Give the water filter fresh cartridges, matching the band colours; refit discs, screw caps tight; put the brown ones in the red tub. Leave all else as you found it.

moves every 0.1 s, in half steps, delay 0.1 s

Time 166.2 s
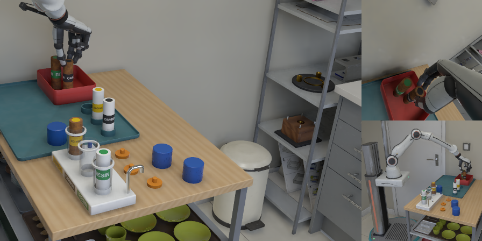C526 R416691736500600500544500590029t520541676i533592678m509591678r486561579l469559572e365582619

R500504497t500498500i500502500m500502500
R500494497t500498500i500503500m500503500
R500472497t500495500i500506500m500507500r500499502l500499502
R502452493t501491500i500509500m500509500r500500505l500500504
R511436476500502500500t501493500r500497508l501497507
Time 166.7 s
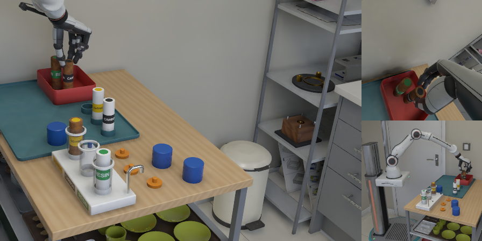C526 R416690736500600500545500590037t520537676i533596678m509596678r486561580l469559573e365582619

R525438454500506500500m500504500r500498504l501499504
R544462430500510500500r500496506l501497506
R553494412498512501500r500498507l501499505
R557510404498512501500l501498504
R557508404498510501500r500500503l501500502
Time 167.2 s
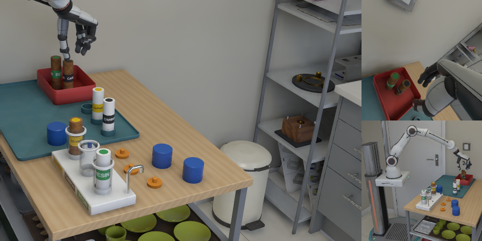C526 R425680722500600501551499586052t521530676i534603678m509603678r486557590l469556582e364573608

R557508404498510501500r500501501l500500501
R558508406497512500500l500500501
R558510406497512500500
R557508404497512500500
R557510404498512501500
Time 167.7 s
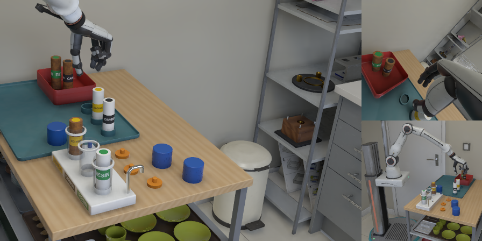C526 R441682697500600501559500580052t521530676i534603678m509603678r486557594l470555584e366567597

R556508407500510500500
R556508407499510498500
R553506412497510500500
R542508428497510500500
R530506448
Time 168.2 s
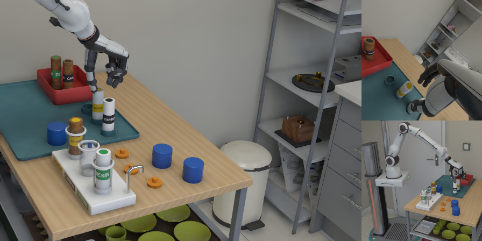C526 R456685671499600501568500574052t521530676i534603678m509603678r486557594l470555584e369565588

R514502473499502498500
R504498489
hold
hold
hold
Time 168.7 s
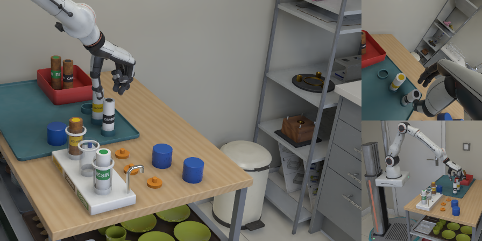C526 R460685664500600500570500572052t521530676i533603678m509603678r486557594l470555584e370564586

hold
R496500498
hold
hold
hold
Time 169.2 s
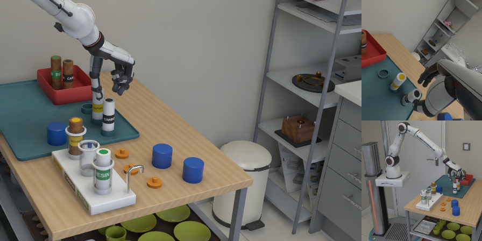C526 R460686664500600500570500572052t521530676i533603678m509603678r486557594l470555584e370564586

R500514497t500502500m500499500
R501530494t501508499i500497500m500496499r500500498l501500498
R501536494t500502500i500499500m500499500r499500500l501500500
R500528497t501508499i500496500m500496499r500500498l500501498
R499514498t500497500i501500500m500501500r500500501l500500501
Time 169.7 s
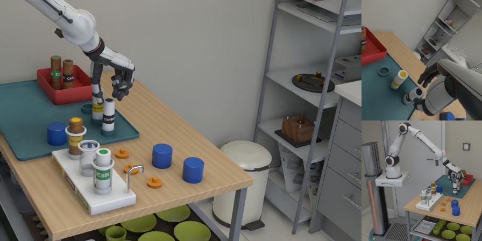C526 R460691664500600500570500572045t522535676i533601678m509600677r486557592l470555583e373566587

Ri501500500r500500501l500500501
Rt499495501i500501500m500502501
hold
Rt500501500i499497500m500498500
R499498498500502500500t500508500i500492500m500492500
